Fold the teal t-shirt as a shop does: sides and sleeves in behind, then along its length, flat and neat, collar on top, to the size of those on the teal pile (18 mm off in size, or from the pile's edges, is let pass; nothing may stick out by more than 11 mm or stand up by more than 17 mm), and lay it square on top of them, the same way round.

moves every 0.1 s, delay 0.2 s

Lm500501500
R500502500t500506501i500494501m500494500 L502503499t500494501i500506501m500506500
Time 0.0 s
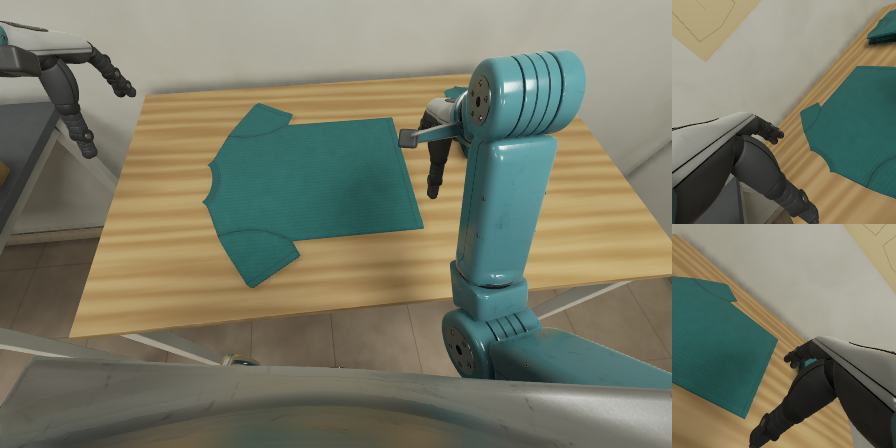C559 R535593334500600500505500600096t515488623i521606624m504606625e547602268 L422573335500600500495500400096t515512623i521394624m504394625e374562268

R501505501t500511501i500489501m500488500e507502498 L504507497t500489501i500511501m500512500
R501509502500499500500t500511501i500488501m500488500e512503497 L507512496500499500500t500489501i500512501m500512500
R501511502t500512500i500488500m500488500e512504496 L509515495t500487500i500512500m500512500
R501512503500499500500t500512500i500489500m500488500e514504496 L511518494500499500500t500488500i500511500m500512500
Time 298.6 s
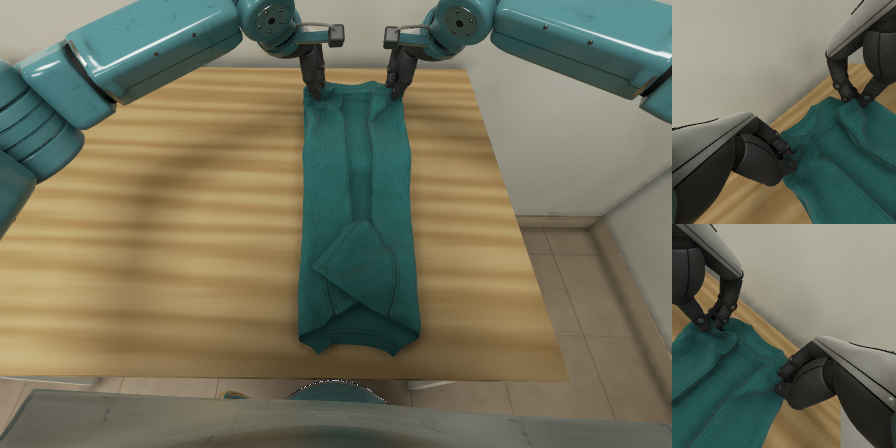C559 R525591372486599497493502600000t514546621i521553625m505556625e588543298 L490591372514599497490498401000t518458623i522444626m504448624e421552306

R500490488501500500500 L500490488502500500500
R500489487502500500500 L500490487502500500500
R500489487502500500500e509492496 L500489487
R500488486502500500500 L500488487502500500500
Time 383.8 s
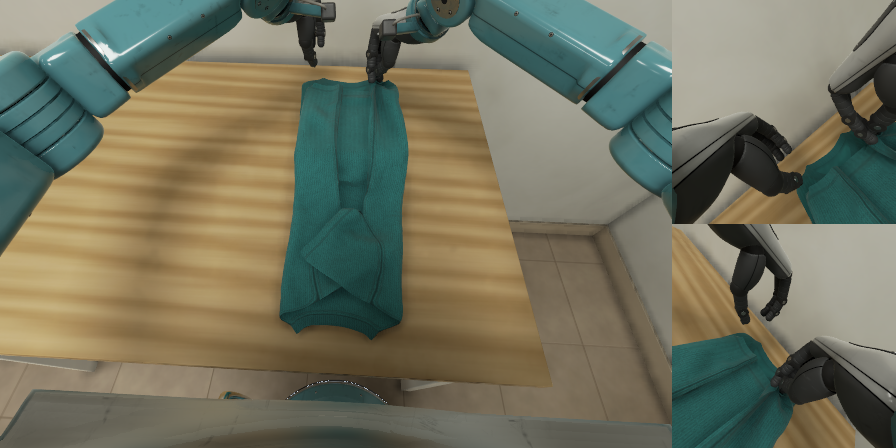C559 R518590381485599501471495596000t515556618i523550624m505553625e578550301 L489583391515597518485520403030t515476625i521431625m504431625e426551308

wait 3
R499501501
R497501502
R496501502500499500500
R495501502
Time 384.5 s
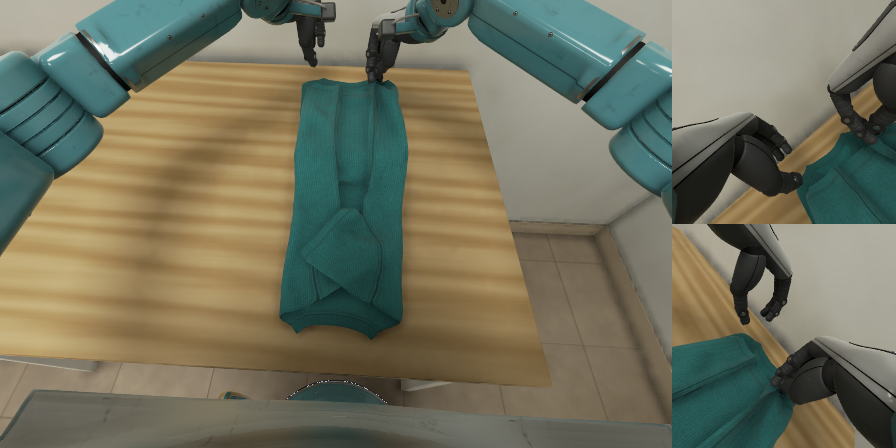C559 R518590382485599501471494596000t515556618i523550624m505553625e577550301 L489583391515597518485520403030t515476625i521431625m504431625e426551308

R495502502500499500500
R495503502500498500500
R494503503
R494503503500498501500
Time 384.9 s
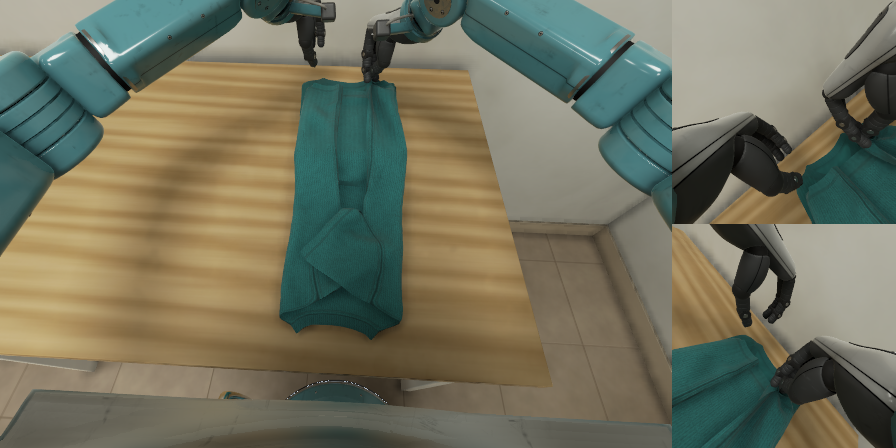C559 R516591382485599501470495595000t515556618i523550624m505553625e575550301 L489583391515597518485520403030t515476625i521431625m504431625e426551308

R495504503500498500500
R497505503500498500500
R496505502499498500500
R497505502
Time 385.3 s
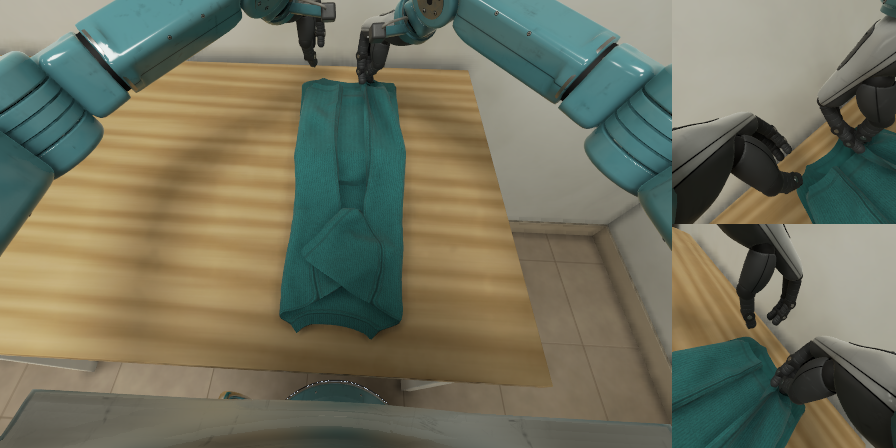C559 R513592384485599500467495594000t515556618i523550624m505553625e572550302 L489583391515597518485520403030t515476625i521431625m504431625e426551308

R498505502500499500500
R498505502500498500500
R498505501
R498504501
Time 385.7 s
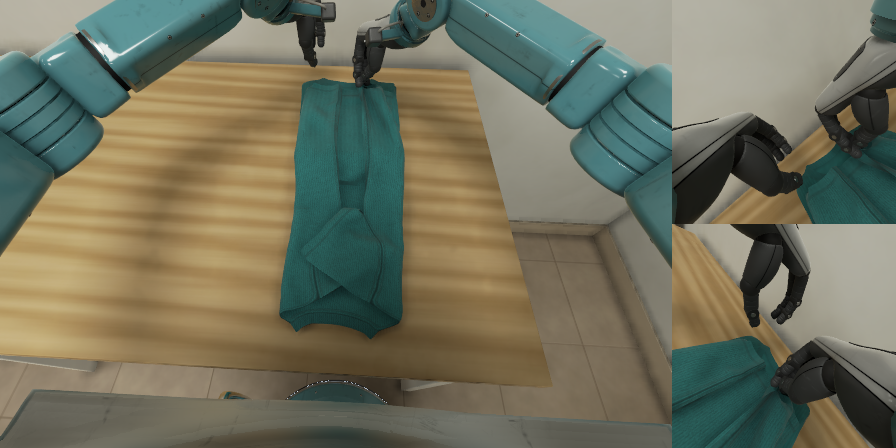C559 R512595384485599499465496593000t515556618i523550624m505553625e569551302 L489583391515597518485520403030t515476625i521431625m504431625e426551308

hold
hold
hold
hold
